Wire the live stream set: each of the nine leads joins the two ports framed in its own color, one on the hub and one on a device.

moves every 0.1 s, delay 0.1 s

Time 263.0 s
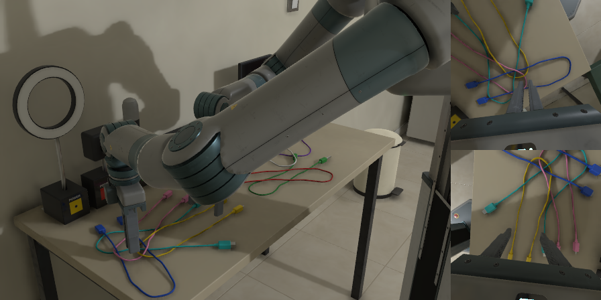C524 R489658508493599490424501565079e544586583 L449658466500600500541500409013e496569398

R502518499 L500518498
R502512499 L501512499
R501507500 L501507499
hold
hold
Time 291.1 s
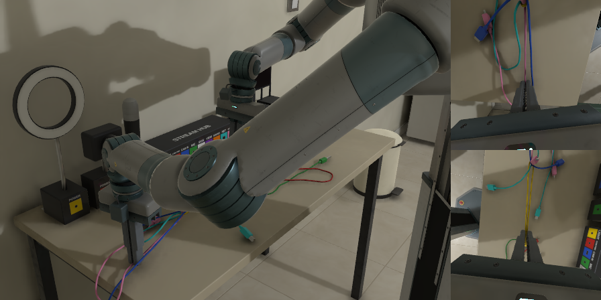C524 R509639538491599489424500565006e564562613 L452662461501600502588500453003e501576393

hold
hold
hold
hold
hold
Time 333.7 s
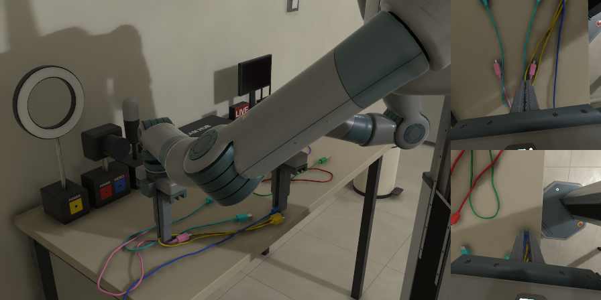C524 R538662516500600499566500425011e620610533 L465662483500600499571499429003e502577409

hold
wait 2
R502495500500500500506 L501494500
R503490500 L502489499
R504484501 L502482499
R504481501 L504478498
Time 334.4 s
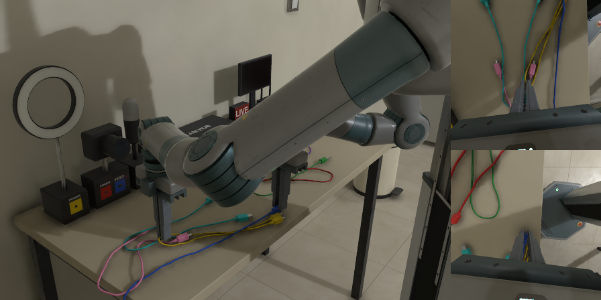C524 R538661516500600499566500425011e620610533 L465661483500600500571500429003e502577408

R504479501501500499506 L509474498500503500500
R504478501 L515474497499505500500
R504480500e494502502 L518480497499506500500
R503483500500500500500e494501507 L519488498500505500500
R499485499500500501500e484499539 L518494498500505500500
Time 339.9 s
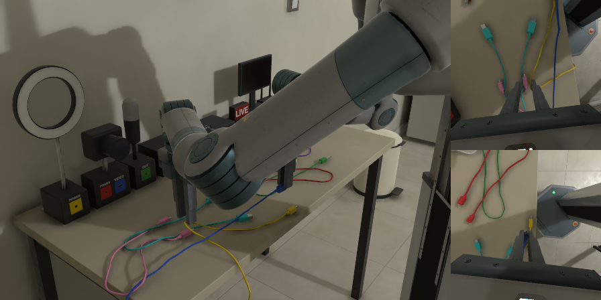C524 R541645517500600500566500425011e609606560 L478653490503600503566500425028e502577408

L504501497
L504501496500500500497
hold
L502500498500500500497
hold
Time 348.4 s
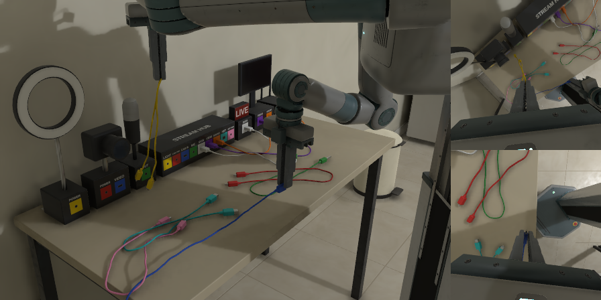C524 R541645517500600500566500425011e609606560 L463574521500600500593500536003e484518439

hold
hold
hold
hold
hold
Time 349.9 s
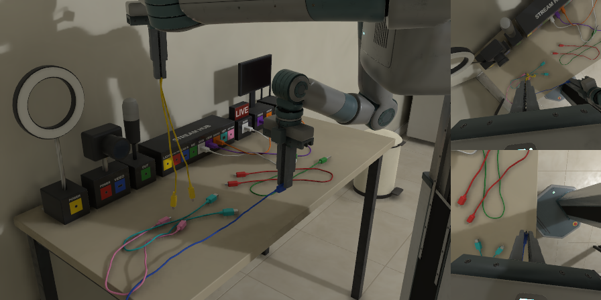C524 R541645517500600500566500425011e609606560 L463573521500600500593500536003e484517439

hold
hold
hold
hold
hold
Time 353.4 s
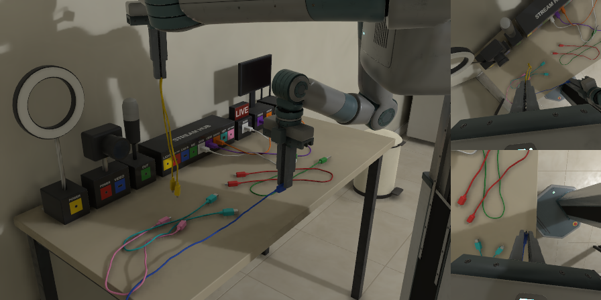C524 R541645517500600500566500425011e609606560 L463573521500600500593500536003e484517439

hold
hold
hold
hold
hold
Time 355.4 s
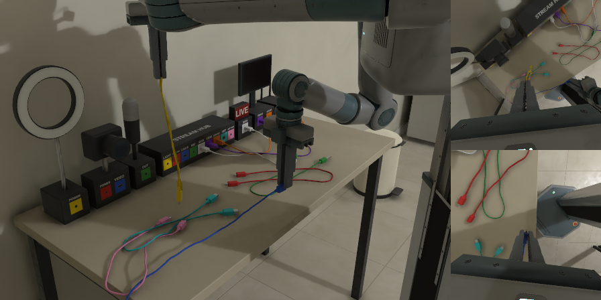C524 R541645517500600500566500425011e609606560 L463573521500600500593500536003e484517439

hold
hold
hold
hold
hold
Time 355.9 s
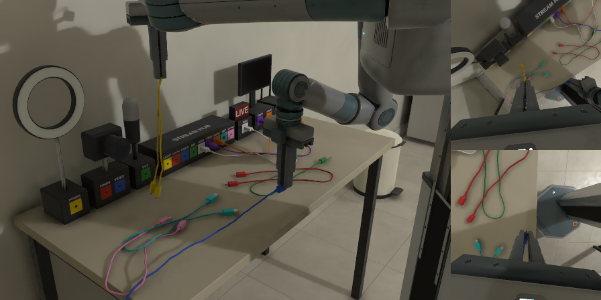C524 R541645517500600500566500425011e609606560 L463573521500600500593500536003e484517439

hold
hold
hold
L504500505
L508501512501500500500
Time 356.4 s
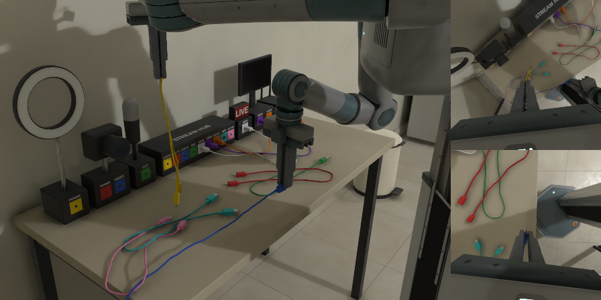C524 R541645517500600500566500425011e609606560 L463573521500600500593500536003e484517439

L513503522502500501500
L517504530503500502500
L521509537504500502500
L522516540506500502500
L518528534507500503500
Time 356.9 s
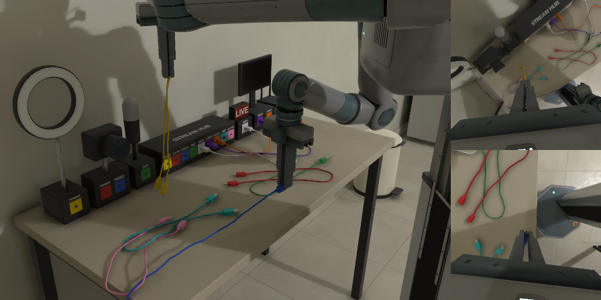C524 R541645517500600500566500425011e609606560 L468575531499600503593500536003e487518446

L512538524508500503500
L502544507508500503500
L493546493508500503500e496533476
L485545481508500503500e492531465
L481542475508500503500
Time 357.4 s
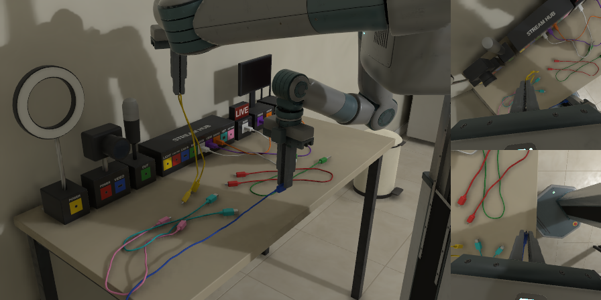C524 R541645517500600500566500425011e609607560 L472591540495599513593500536003e489530447

L478538471508500503500
L475534468508500503500
L473532466508500503500
L472530465508500503500
L472529465508500503500
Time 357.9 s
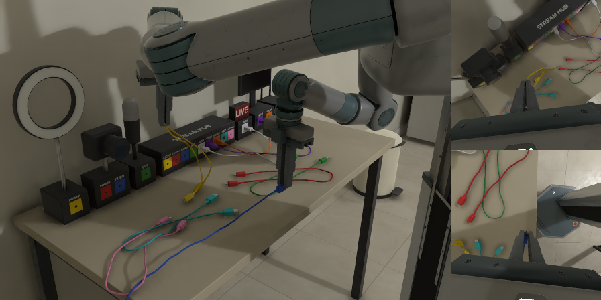C524 R541645517500600500566500425011e609607560 L462607528491597524593500536003e486542429

L472529465508500503500
L472529465508500503500
L472529465507499503500
L472530465506499503500
L472531466505500503500e507516471
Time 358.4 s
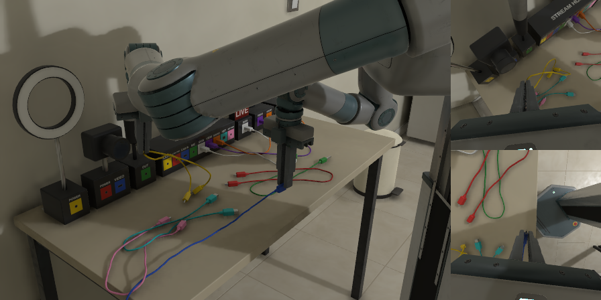C524 R541645517500600500566500425011e609607560 L449620514487593535593499536003e486552411

L473532466504500503500e507514476
L472533466504500502500e507514481
L473534467e507513487
L473535467
L474535468
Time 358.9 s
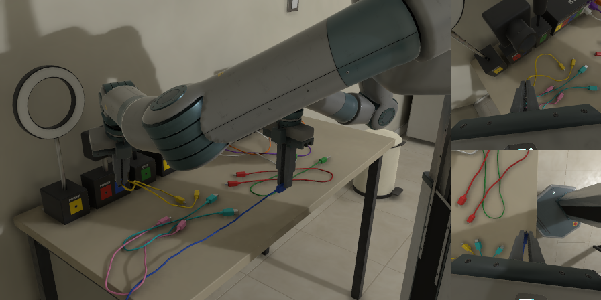C524 R541645517500600500566500425011e609606560 L437634500485590541593499536003e489558400

L475537469
L475538470
L477539472
L481539476
L485537481
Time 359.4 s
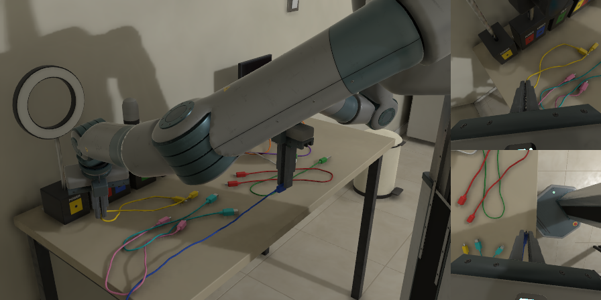C524 R541645517500600500566500425011e609606560 L426650488485590541593499536003e492564402

L490533486
L493526491
L497516494
L500507497499500501517
L500500498
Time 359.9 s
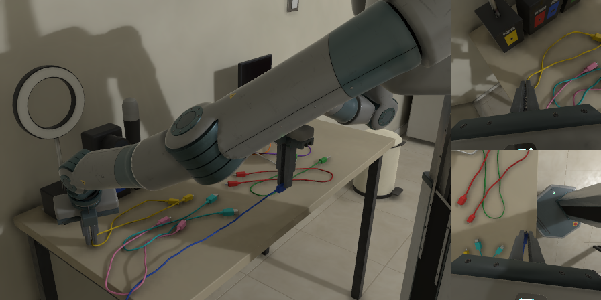C524 R541645517500600500566500425011e609606560 L421664483485590541593499536003e495568411

L502496500
L505490503
L509484505
L516474508
L522468508e493490468
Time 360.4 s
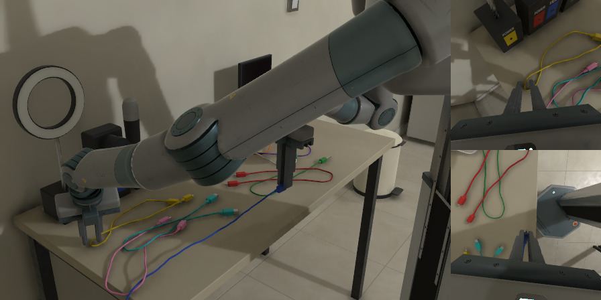C524 R541645517500600500566500425011e609606560 L422662483484590541593500536020e495568408

L519473506
L513485503
hold
hold
hold
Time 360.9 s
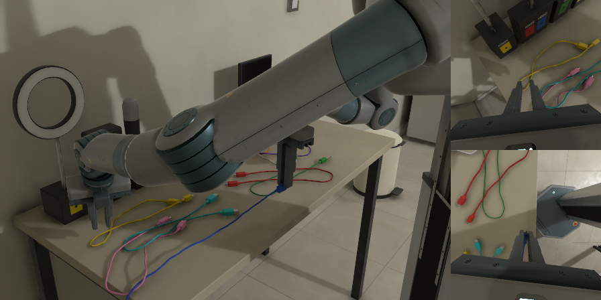C524 R541645517500600500566500425011e609606560 L428654486484590540593501536020e493565399

hold
L509495502500502499508
L518492505498505499500
L533492510495512498500
L546495515492519498500
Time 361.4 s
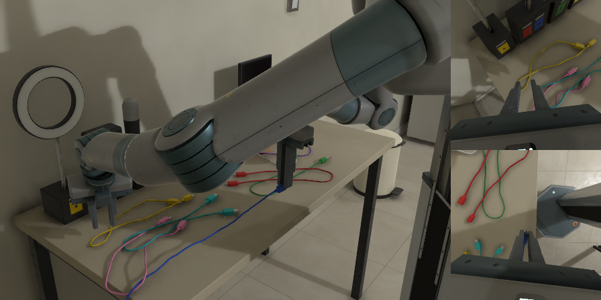C524 R541645517500600500566500425011e609606560 L429653486485590541594500535028e493565398

L559499520488528498500
L567501522485535498500e494491525
L570501523483539499500e494489533
L569501522483539501500e495489537
L564501520486534502500e497492535
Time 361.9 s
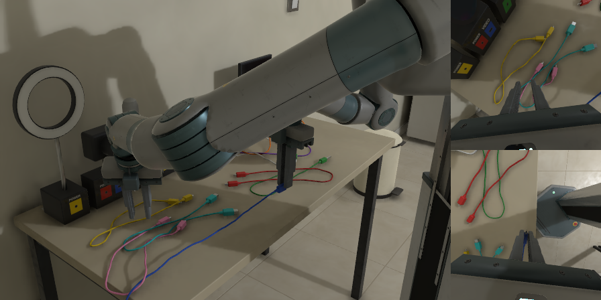C524 R541645517500600500566500425011e609606560 L450652493499596529600501501028e491562404

L555501517489527502500
L542501513492519501500
L531500509495512501500
L519500505
hold
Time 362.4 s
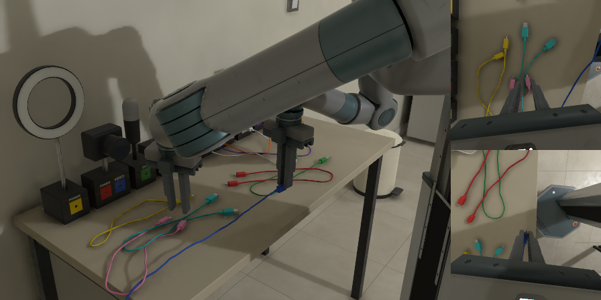C524 R541645517500600500566500425011e609606560 L474653501505599510591500459028e491560416

hold
hold
hold
L497505496498498501497
L494512494497496502500
L493519492496494502500
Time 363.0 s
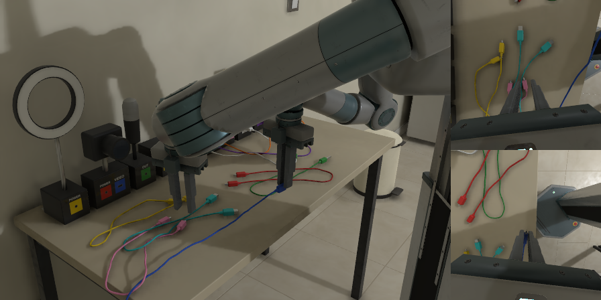C524 R541645517500600500566500425011e609606560 L476653502504600509590500457025e491561417

L495522494497495501500
L497521496498497501500
L499517497
L500512498
L500507498
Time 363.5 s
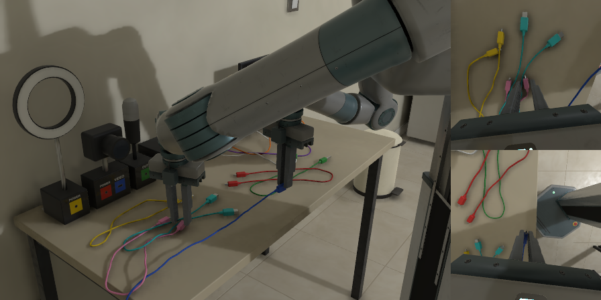C524 R541645517500600500566500425011e609606560 L474662500503600505593499463025e494564420

hold
hold
L501499500
L501499500500500500497
hold
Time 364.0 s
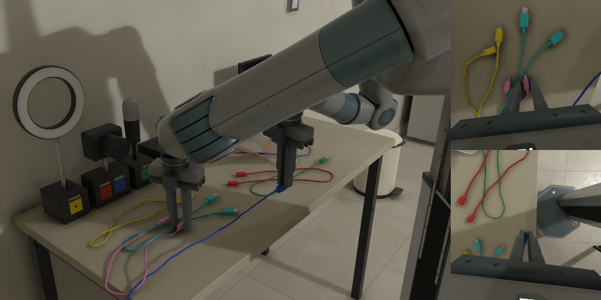C524 R541645517500600500566500425011e609606560 L474664500502600505593500463025e495565420

L501499499500500500497
hold
L502499499500500500497
hold
L501499499500500500497
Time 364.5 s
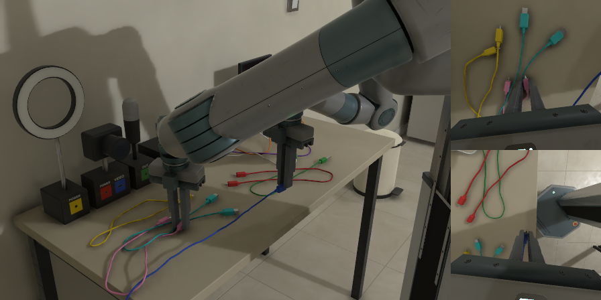C524 R541645517500600500566500425011e609606560 L474664500502600505593500463017e495565421

hold
L501499499500500500497
hold
L501499500500500500497
hold
L501499500500500501497
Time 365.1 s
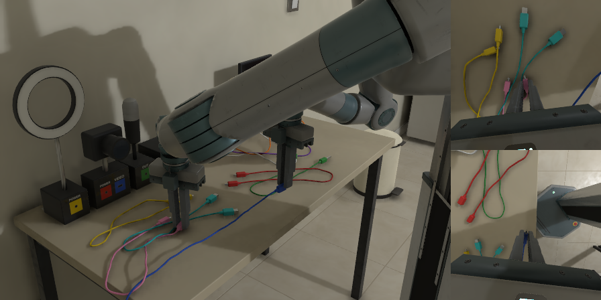C524 R541645517500600500566500425011e609606560 L474664500502600504593499463013e495565421

hold
L501499499
hold
hold
hold
L504492496501499500500
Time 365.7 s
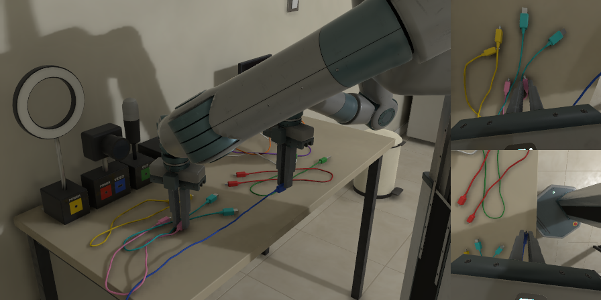C524 R541645517500600500566500425011e609606560 L474664500502600504593500463013e495565421

L508485492
L514478484
L520474477
L526472469500500499500e489487460
L531469464
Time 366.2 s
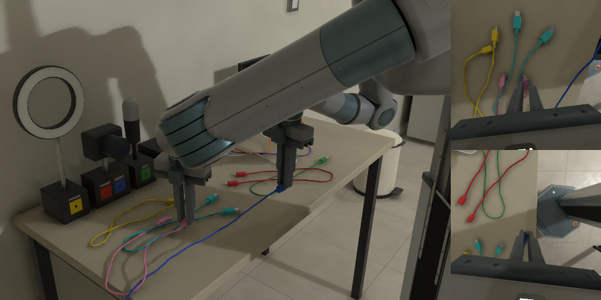C524 R541645517500600500566500425011e609606560 L479657495501600505593501463013e493563413

L529465460
L525460459
L519456459
L515454460
L510453460
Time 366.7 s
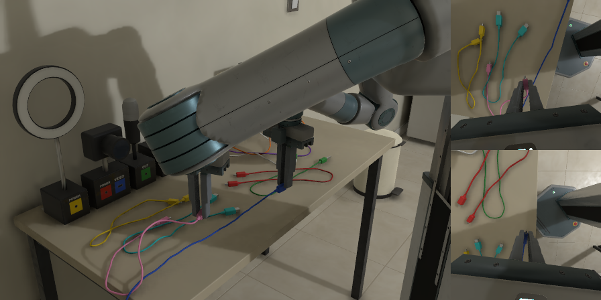C524 R541645517500600500566500425011e609606560 L489642478502600506593501464013e489556393

L506453459
L498455457
R501499500 L491458456
R504500503500498501500e506497502 L483462455e501467457
R507501508499497501500e514495504 L478467456e504468459
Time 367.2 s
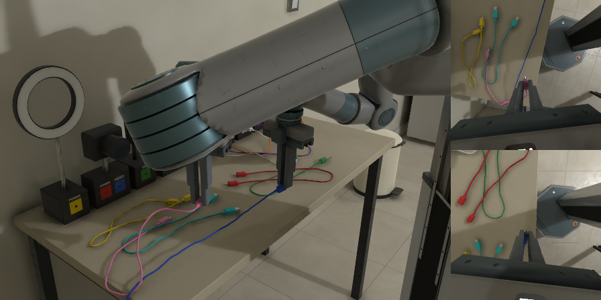C524 R541645517500600500566500425011e609606560 L488623461502600506593500464013e487545375

R511502514498494502500e526490507 L476473460
R514504520497492503500e535486508 L478478466
R518505525496488504500e543478516 L482483474
R521506529496485505500 L486488481
R523506532495482505500 L492493489
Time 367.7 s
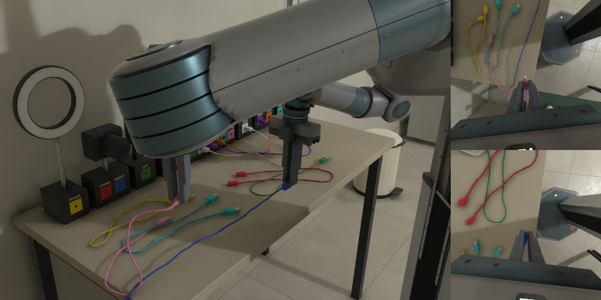C524 R546647524497600495574499433011e620602563 L479613446502600506593500463013e489534360

R524505533494480505500
R524505533492479505500
R524504533492480505500
R524503532492481504500 L501499499
R524502532493483503500
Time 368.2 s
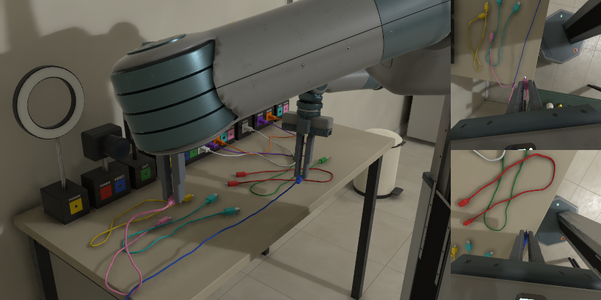C524 R556649538493598484590500457011e636581584 L477612444502600505593500463013e490533358

R524501533495486502500
R525501534496490502500e511445532
R525501533
R525501532
R522501528
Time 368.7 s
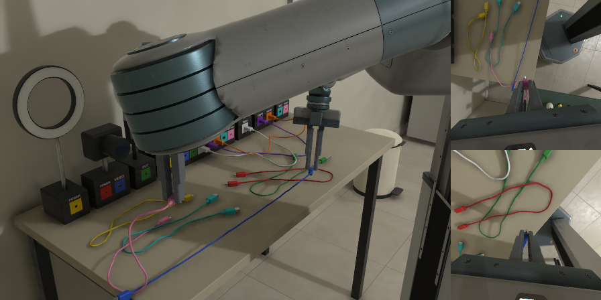C524 R566650552493597476596500472011e643556599 L477612444502600505593500463013e490533358

R519500524
R515500518e509483501
R511500513e509491497
R507500507e507497496
Re504500497
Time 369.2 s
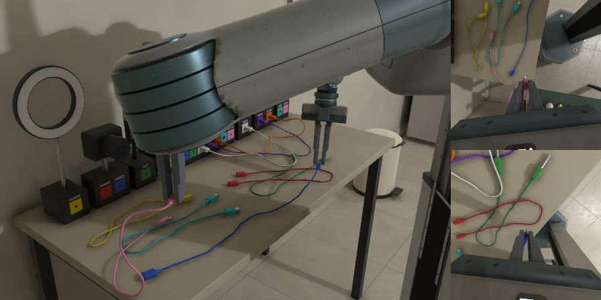C524 R573651561493597476596500472011e648546601 L477612444502600505593500463013e490533358

R502499500
hold
hold
hold
hold
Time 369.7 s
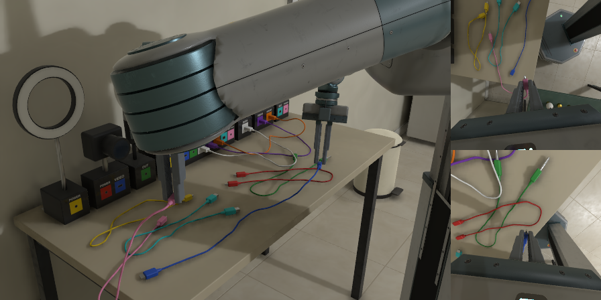C524 R573651561493597476596500472011e650545600 L477612444502600505593500463013e490533358

hold
R498501496500502497500 L501504504
R495502494500504493500 L501509510
R492503491499507488500 L500516519500501500500
R491504490498509483500 L499520526500503501500
R490505488497512479500 L499525533500504501500
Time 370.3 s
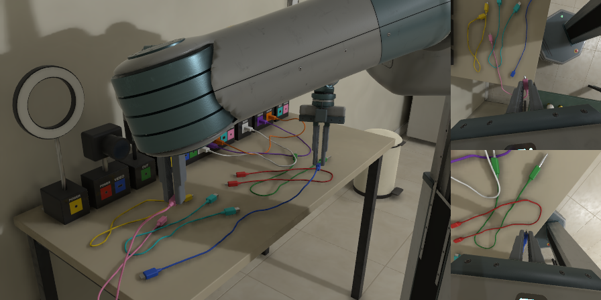C524 R572651560498597476595494468011e645550601 L477615447503600505593500463013e489535361

R490505488496513476500 L500529539500505501500
R490505488495514475500 L500533542500505500500
R490504488494514474500 L501534544500506500500
R490505487492514474500 L502535543500506501500
R490505487491514475500 L505534543500507501500
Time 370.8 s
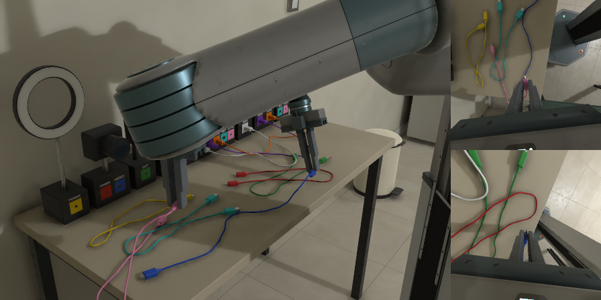C524 R567654555525591468580462453011e626564605 L477628463503600504590499457013e486543378

R489506486489513476500 L508535542501507501500
R489507485488512477500 L511535542501507501500e503521546
R488509485489510481500 L516536540500507501500
R487510485491507487500 L519535539500506501500
R490512488495504493500 L522536536500506501500
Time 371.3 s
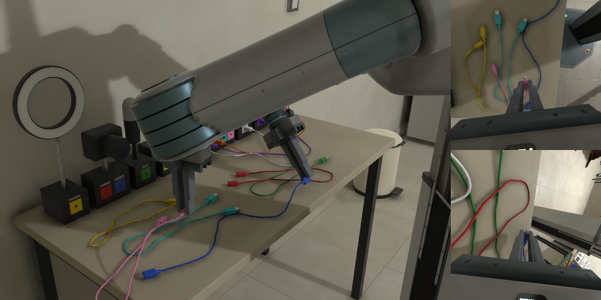C524 R562657550546572448551430450011e609578601 L480643482503600504585500448013e487553397

R494512491498502497500 L523535533501505501500
R498509495 L521534528501504501500
R500504498500501500510 L517532522501503500500
L511528515
L506523508500501500500
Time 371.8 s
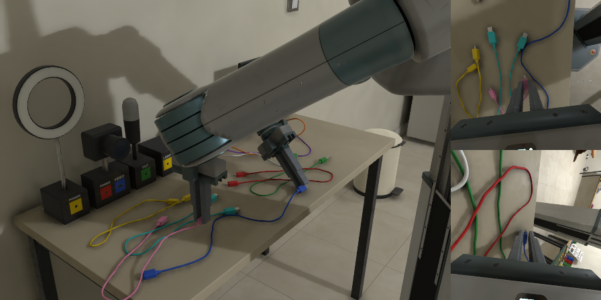C524 R559662547549566443545425451014e604584597 L488657494503600504582500443013e492563412

R499496501 L503515502
R497492504501500501500 L501506500500501501509
R494484507505500505500
R493476508511500510509 L501499499
R494469508517500516500 L501493499
